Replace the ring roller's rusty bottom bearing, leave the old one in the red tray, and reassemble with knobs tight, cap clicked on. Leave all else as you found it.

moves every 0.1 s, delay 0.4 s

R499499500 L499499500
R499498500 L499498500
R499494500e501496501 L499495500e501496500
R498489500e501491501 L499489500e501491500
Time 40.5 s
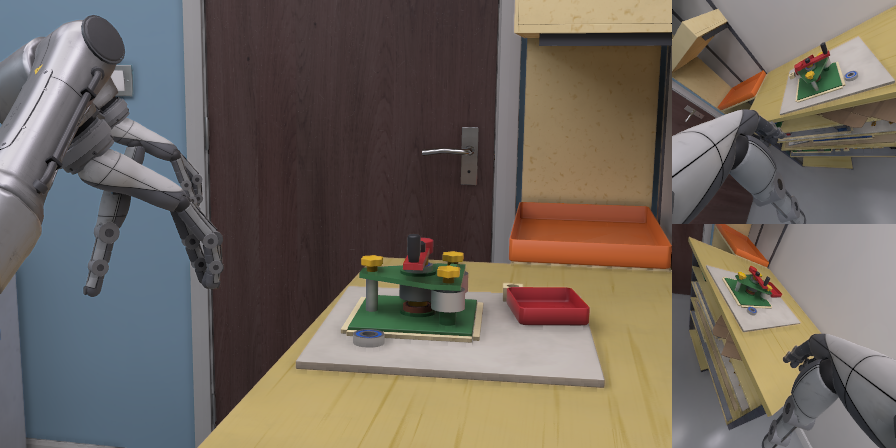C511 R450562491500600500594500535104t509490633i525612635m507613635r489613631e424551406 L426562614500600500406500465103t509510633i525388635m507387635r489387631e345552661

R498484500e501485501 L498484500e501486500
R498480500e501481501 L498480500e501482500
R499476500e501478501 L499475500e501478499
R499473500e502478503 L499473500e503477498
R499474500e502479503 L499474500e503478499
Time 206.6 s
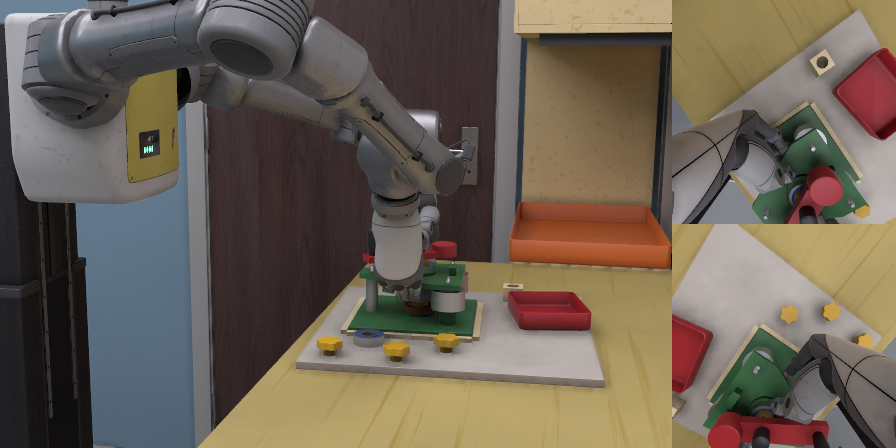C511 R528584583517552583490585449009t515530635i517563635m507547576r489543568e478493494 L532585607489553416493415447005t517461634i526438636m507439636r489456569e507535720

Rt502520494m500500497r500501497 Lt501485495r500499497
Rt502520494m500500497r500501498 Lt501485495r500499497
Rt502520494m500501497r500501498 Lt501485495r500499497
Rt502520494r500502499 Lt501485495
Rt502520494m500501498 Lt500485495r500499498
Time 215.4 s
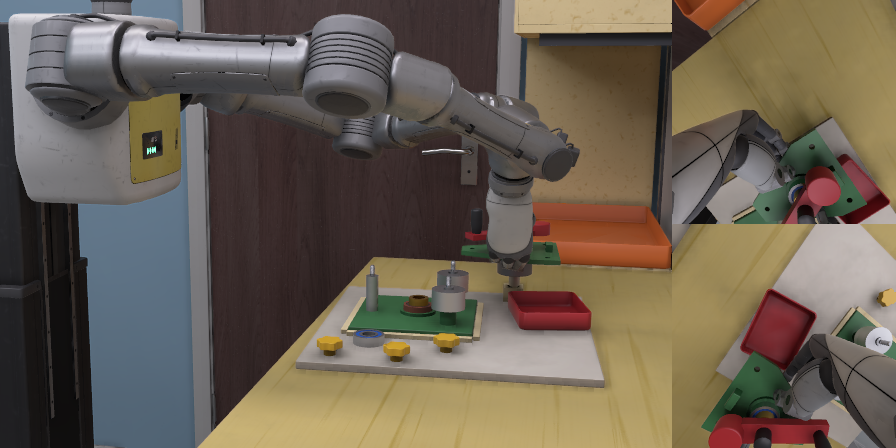C511 R570582614514553584487585449000t517541632i517562635m507549567r489547561e501506532 L574582638487553416497415447005t517459633i526438636m506438636r489454560e505540719

Rt496503499 Lt496490496
Rt496504499 Lt496490496
Rt496504499 Lt496490496m498511494
Rt497504499 Lt496490496m498511494
Rt497504499 Lt496490497
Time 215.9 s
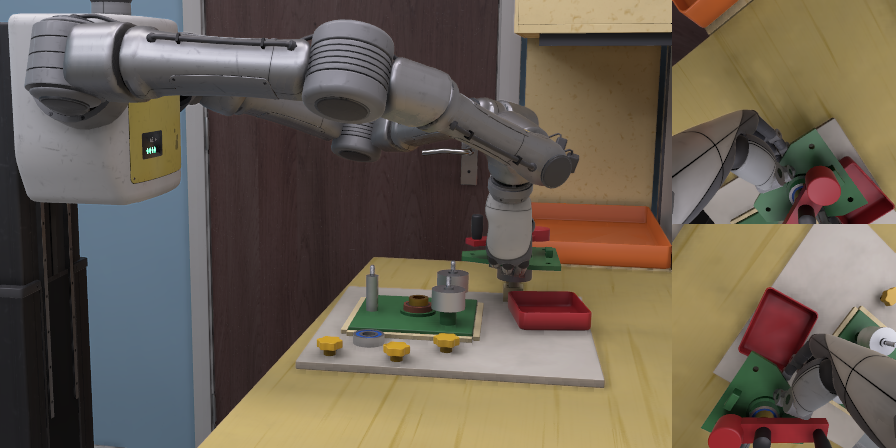C511 R570584614514553584487585449000t517542632i519562635m507549567r489547561e501507533 L574584638487553416497415447005t517459633i526438636m507438636r489454560e505541719

R497495498t497504498 Lt496490497m499512494
R497494497t497504498 Lt496490497
Rt497503499 Lt496490497
R497495498t497503499 Lt496489496
Rt497503499 Lt496489496
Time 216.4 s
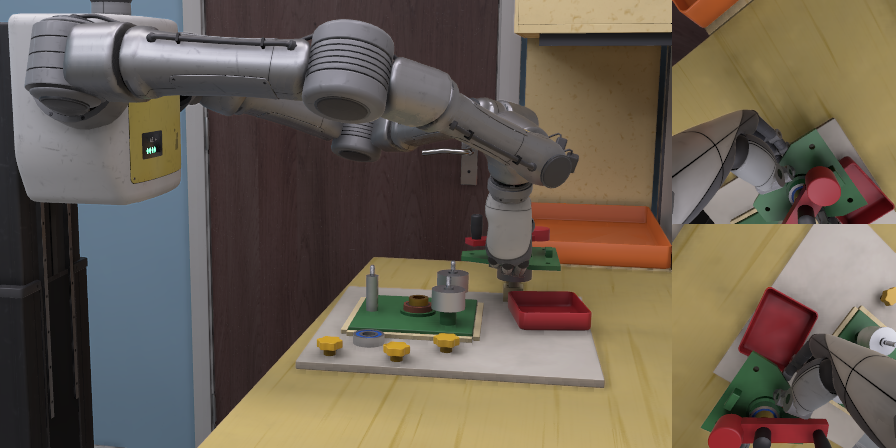C511 R570584614514553584487585449000t517542632i519562635m507549567r489547561e501507533 L574584638488553416497415447005t517459633i526438636m507438636r489454560e505541719

R497496498t497504499 Lt496489496
R497498498t497504499 L498498500t496489496
R497500498t497504499 L498501500t496489496
R498502498t497504499 L498503500t496489496
R498503498t497503499 L498503501t496490496
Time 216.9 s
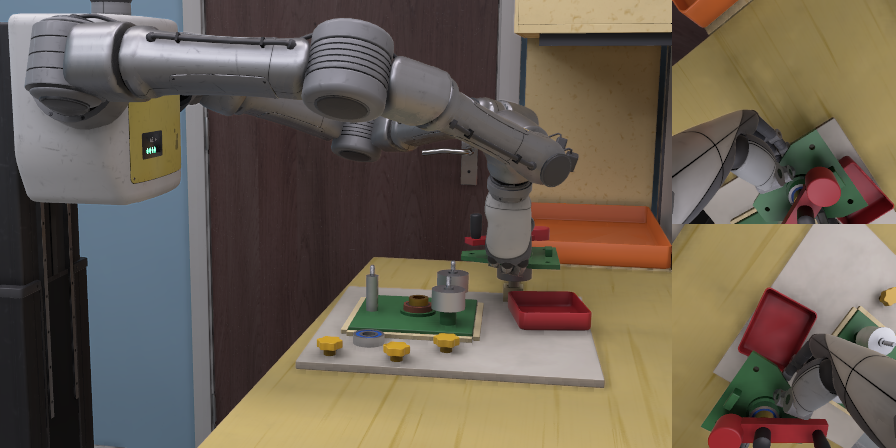C511 R569583613514553584487585449000t517541632i519562635m507549567r489547561e501507532 L574584638487553416497415447005t517459633i526438636m507438636r489454560e505541719

R497503498t498503499 L498503501t496489496i497512495
R497502498t498503499 L497502500t496489496
R497501498t498504499 L497501500t496489496
R497501498t498504498i502481492 L497501500t497489497
Rt498505498 Lt497488496
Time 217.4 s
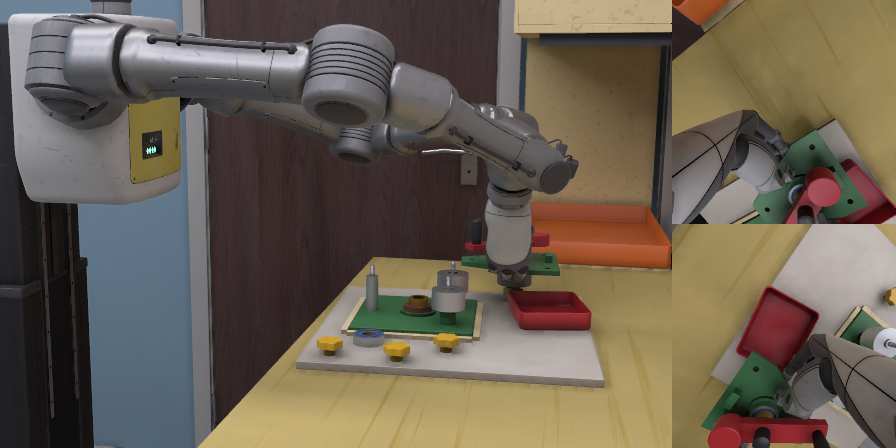C511 R570586613514553584487585449000t517542632i519562635m507549567r489547561e501508533 L574587638487553416497415447005t517459633i526438636m507438636r489454560e505542719

Rt498505498 L499499500t497488496m500510494
Rt498505498 Lt497488496
Rt498506498 Lt497488496
R498500499t499505499i501485494 L498500499t497490497i499509497m499508496
Rt500502500i500494498 L498500499501499500500t499496499i500503499m499503499
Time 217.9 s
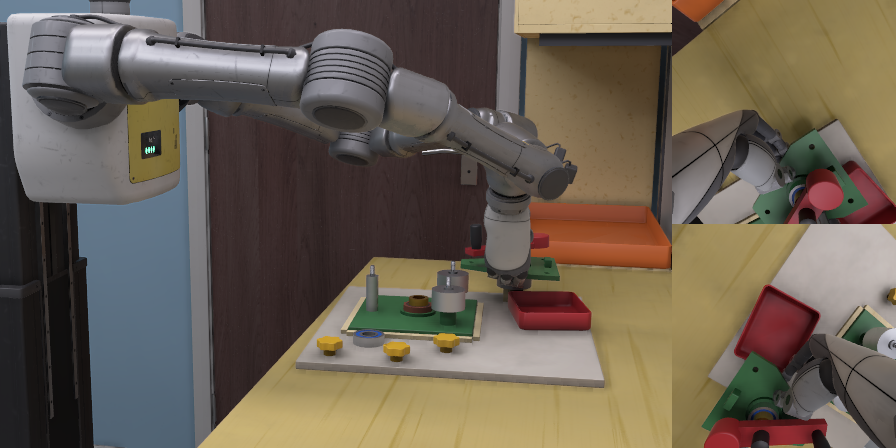C511 R569588613514553584487585449000t517540632i520561635m507549567r489547561e501510533 L573588638487553416497415447004t517460634i525439635m507439635r489454560e505543718

R498498499500499500500t500499500i500501500 Lt500500499i500499500m500499500
L498499499t500501500
R498498500500501500500t500499500i501500500 Li499499500m500499500
R498497499t500499500i500500499 L498497499t500501500i499499500m500499500
R498496499t500497500i500502499 L498496499t500502500i500497500m500497500
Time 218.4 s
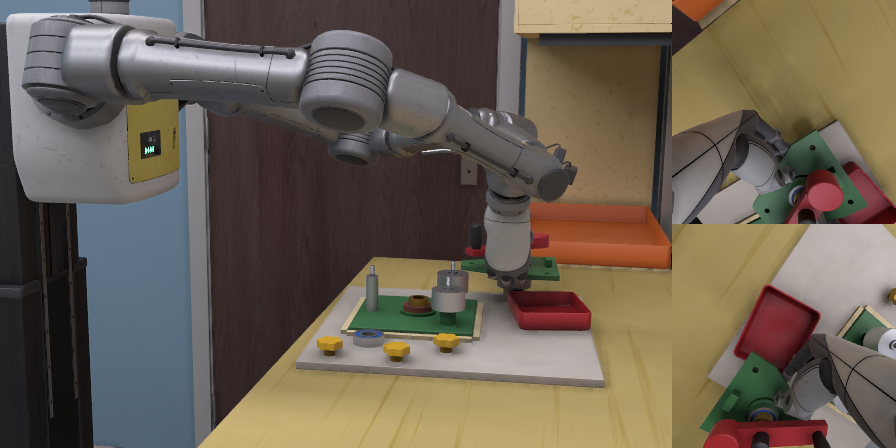C511 R569588613514553584487585449000t517540633i519562635m507549567r489547561e501511533 L573588638488553416497415447006t517461634i526439635m507439636r489454560e505543718

R498496497t499496500i499503499 L499496501t499507500i500493500m500492499r500501503
R498496494499500499500t500497500i500503500 L500496504500500499500t499507500i500492499m499491499r500501506
R497496488499499498500t500499500 L500497511499500498500i500494500m499495500r500501506
R496496483500499497500t500501500 L501497516499500497500t500501500r500501506
R496497483 L501497516i501500500r500501505
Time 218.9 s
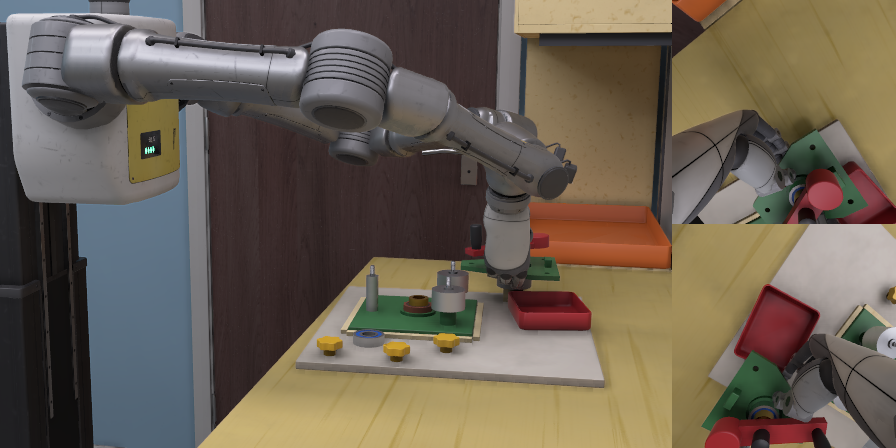C511 R569587613514553584487585449005t516537632i519566635m507549567r489547561e501510533 L573588638488553416497416447014t516465634i525435635m508434636r489454561e505542718

R497498487500500498500t500499501i499500500m500499503r500499502 L501497511500500498500t500500501r500501504
R498499493t499497501i498502500m500499506r500498505 L500498506
Rt499496501i498502500m500499506r500499506
Ri498502500m500500507r500499506
Rt500497501m500500502r500499505
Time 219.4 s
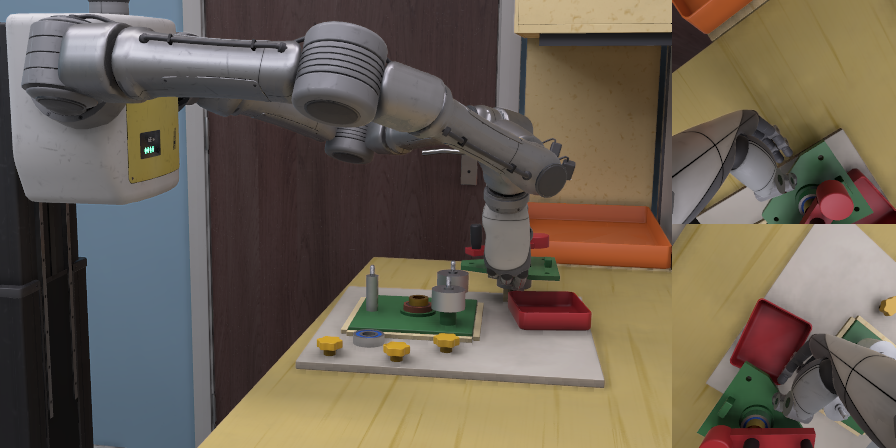C511 R568586606516553584490585448006t516536633i519568635m507548568r489547561e499508527 L574587645490553416494415447023t515469634i526430635m507429636r489456570e502542723

Rm500500502r500498504
Rm500500502
hold
R499499499m500500502r500500501 L499498498
Rm500500502
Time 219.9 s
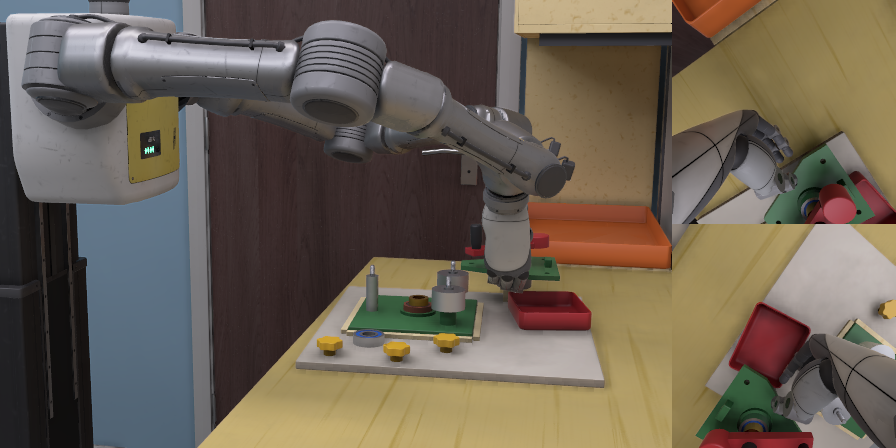C511 R568586606516553584490585448012t515531634i517570635m507547576r489543570e499508526 L574587645490553416494415447024t515470635i526430635m507429636r489456571e502542724

Rm500500502
L498499499
hold
R498497500t500497500i500503500
R498491499t499493500i500507500
R499481499t498490500i499510500
R499469499t498489500i499511500
R497461499498500501500t499491500i500509500e500475502
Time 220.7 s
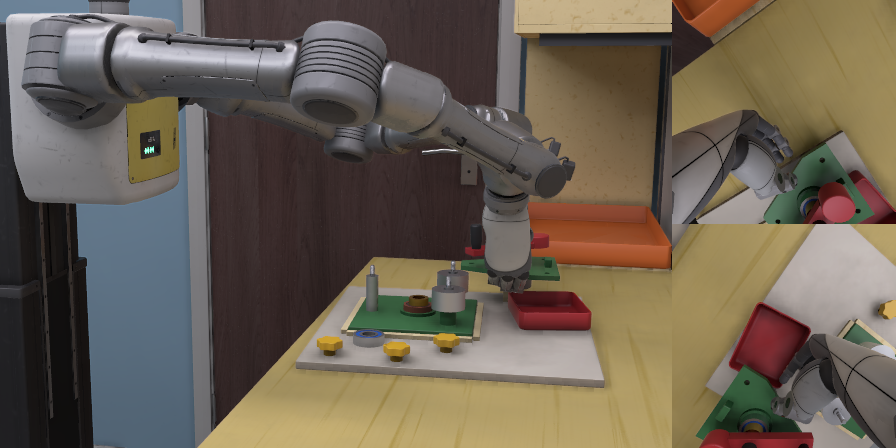C511 R569586606516553584490585448012t515531634i517571635m507547579r489543571e499508526 L574587645490553416494415447024t515470635i526430635m507429636r489456571e502542723

R493458499496499501500i500505500e499468503
R487465498492499502500m500500501
R481478496487499503500
R474489495481500504500
R467497494476499505500
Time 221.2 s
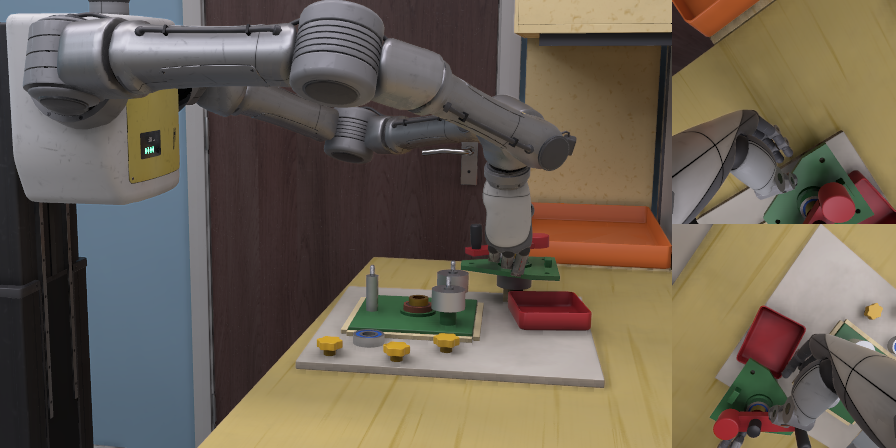C511 R568573606516554582490584447033t513517634i516585635m507547580r489543571e498496525 L574587645490553416494415447024t515470635i526430635m507429636r489456571e502542723

R462501493471499506500
R457503492467499507500
R455503492466499507500
R458503493468499506500
R464503493472499506500e502490550
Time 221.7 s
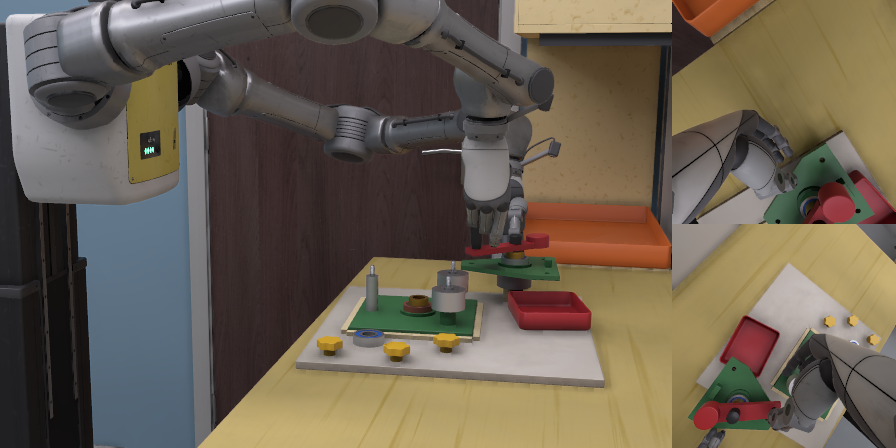C511 R556566602511577562487563424035t513515634i516586635m507547580r489543571e497477535 L574587645490553416494415447024t515470635i526430635m507429636r489456571e502542723

R470504494477500505500
R476510495482500504500
R484520496487500502500
R491529498493500502500
R495536499497500501500
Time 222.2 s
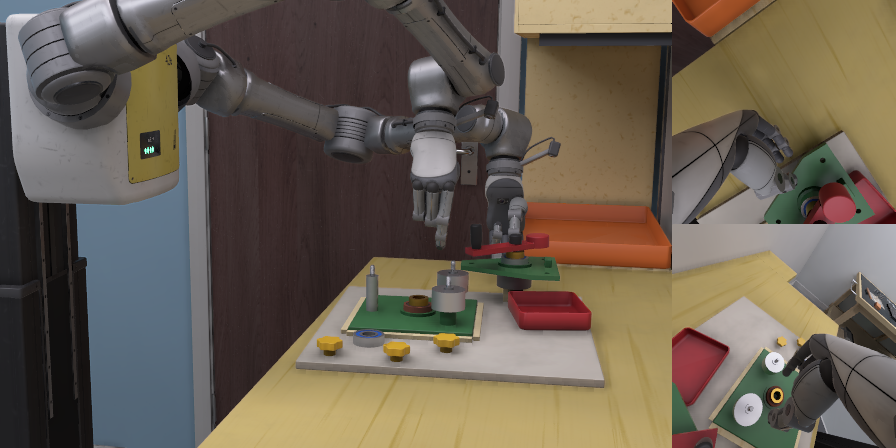C511 R536569596503599514484514402035t513515634i516586635m507547580r489543571e497467558 L574587645490553416494415447024t515470635i526430635m507429636r489456571e502542723

R497534499
R498525499
R498513499e504515499
Re503510498
R499501499
